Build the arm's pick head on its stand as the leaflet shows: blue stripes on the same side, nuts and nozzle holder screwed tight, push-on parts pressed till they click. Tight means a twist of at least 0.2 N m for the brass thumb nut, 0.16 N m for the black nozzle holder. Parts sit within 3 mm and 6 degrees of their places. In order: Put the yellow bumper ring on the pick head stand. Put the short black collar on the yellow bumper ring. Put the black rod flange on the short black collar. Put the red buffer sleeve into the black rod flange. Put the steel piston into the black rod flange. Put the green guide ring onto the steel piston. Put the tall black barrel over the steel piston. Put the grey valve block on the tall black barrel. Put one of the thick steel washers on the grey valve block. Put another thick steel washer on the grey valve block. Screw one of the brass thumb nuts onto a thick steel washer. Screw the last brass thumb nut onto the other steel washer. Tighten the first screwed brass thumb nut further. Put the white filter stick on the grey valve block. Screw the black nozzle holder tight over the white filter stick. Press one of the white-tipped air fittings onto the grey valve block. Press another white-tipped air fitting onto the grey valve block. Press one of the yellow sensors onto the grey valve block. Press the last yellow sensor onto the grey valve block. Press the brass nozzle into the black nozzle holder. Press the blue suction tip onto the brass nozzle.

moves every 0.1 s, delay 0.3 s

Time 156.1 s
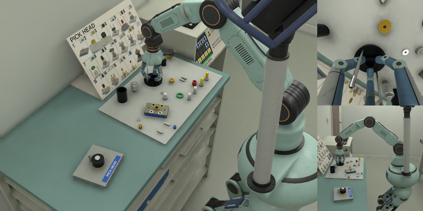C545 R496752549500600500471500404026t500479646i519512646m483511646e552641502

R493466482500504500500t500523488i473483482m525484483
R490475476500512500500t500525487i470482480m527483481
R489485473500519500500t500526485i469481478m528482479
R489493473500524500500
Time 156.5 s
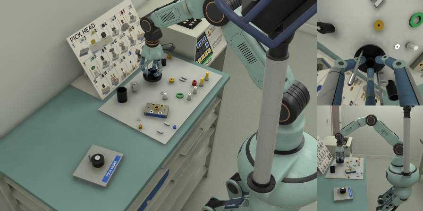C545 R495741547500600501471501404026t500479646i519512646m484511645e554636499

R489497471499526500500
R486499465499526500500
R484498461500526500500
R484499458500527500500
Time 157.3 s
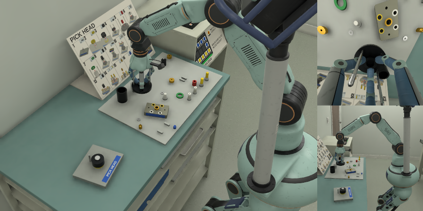C545 R484736518500600501416501446026t500479646i519512646m484511645e553629485

R484499460500526501500
R484499460499526500500
R483499459499527500500
R483499459499527500500
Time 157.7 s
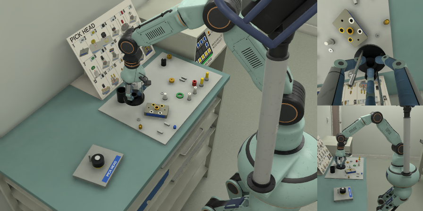C545 R476736498500600501401500488026t500479646i518512646m483511645e549628477

R484499460499526501500
R484499460500526501500
R484499460500526500500
R484499460499526500500
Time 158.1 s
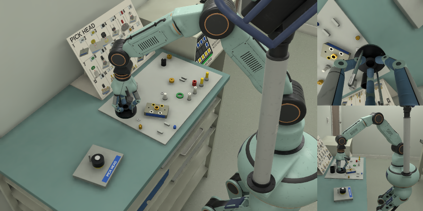C545 R469735479500600500404500528026t500479646i518512646m483511645e545630470

R484499460499526501500
R484499459499527501500
R484499460500526501500
R484499460500526501500
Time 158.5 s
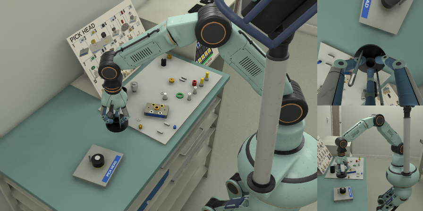C545 R462735461500600500422500563026t500479646i518512646m483511645e540633462

R484499459499526500500
R484499460499526500500
R485499464499525501500
R489499472500521501500
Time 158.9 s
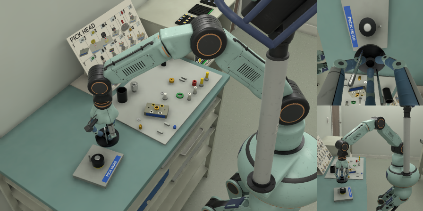C545 R455735444499600500452499588026t500479646i518512646m483511645e535638454

R493501481500515501500i469480477m526481481
R495505489
R497507494
R499506498
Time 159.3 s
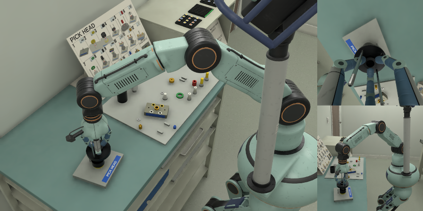C545 R450735431499600501482499598026t500479646i518512646m483511645e532643447

R500503500
hold
hold
hold
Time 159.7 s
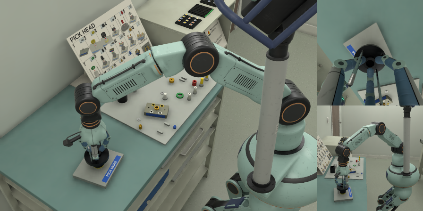C545 R449738429498600500483499599026t500479646i518512646m483510645e531645446

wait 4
R500501500499502500500
R500503501498503500500
R501503501
R501503500
R500503499
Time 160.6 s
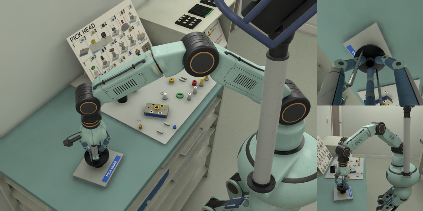C545 R449739429498600499485500599026t500479646i518512646m483510645e531645447

R500504499
R500503500
R500502500
hold
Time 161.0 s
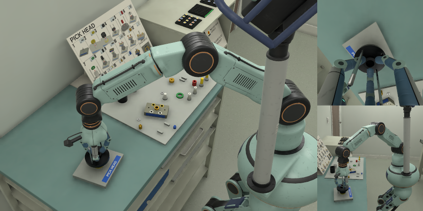C545 R449740429498600499485501599026t500479646i518512646m483510645e530646447

hold
hold
R501500500t500514494i483488491m514490493
Rt500501500i499500500m501500500
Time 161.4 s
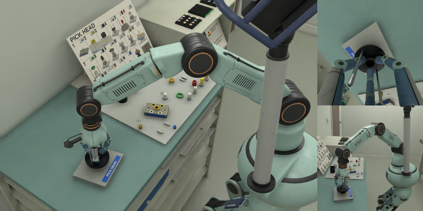C545 R449741429498600499485501599026t500479646i518512646m483510645e530646447

Rt500498500i502501500m498501500
R500500500t500497499i502501499m498501499
Rt500498499
hold
hold
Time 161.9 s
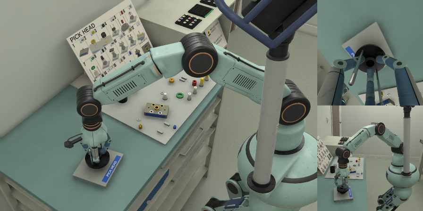C545 R450741429498600499485501599031t500476646i521513646m481512646e530646447

hold
R500493500
R500483500
R500471500m499501500
R501462501i501500501m498501501
R504455506t500499501m498501501
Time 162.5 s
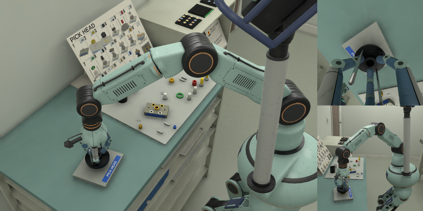C545 R450740429498600499485501599032t500475646i521513646m480512645e530645447

R510456512
R520467524500498500500
R529484534500495500500i501499500
R533499539500494500500m499500500
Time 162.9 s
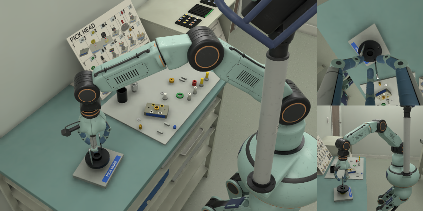C545 R450725430498600499485501599034t500475646i522514646m479513646e534640448

R533507540501494499500
R533510539501494499500
R534511539500495499500
R534511539500495499500
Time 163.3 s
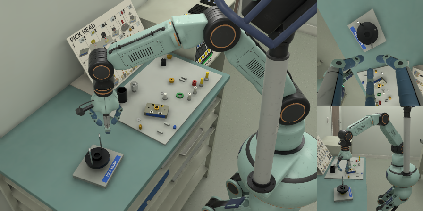C545 R461716444497600498479501598035t500474647i522513646m478513646e546627455

R533511540501495500500
R533510539501495500500
R533510539501495499500
R533510539501494499500
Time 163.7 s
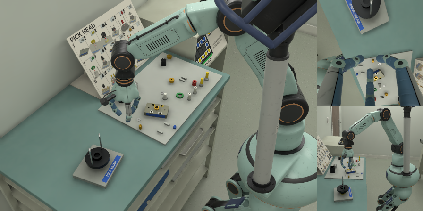C545 R476721461498600498471501596036t500474647i523513646m478513646e556620463

R533511540501494499500
R533511539501495500500
R533510539501495500500
R533510539501495499500
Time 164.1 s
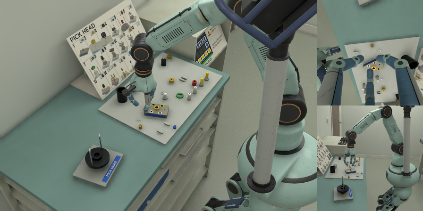C545 R492726481498600499462500593036t500474647i523513646m478513646e566615470

R533510539501495499500
R533511540501495499500
R533510539501495500500
R533510538501495500500
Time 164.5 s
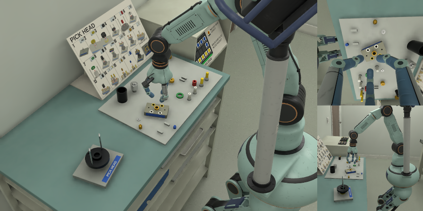C545 R505730496498600499456500590036t500474647i523513646m478513646e571614473

R533510540501494499500
R533511540501494499500
R533511540501495499500
R534511540501495499500
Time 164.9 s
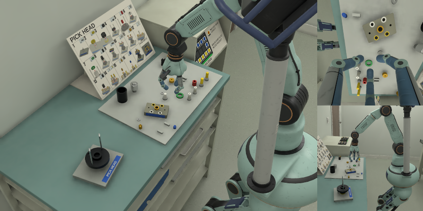C545 R521735516498600499448500585036t500474647i523513646m478513646e575614480

R532510538501495499500
R526511532501496500500
R521512525501497500500
R512513515501498499500
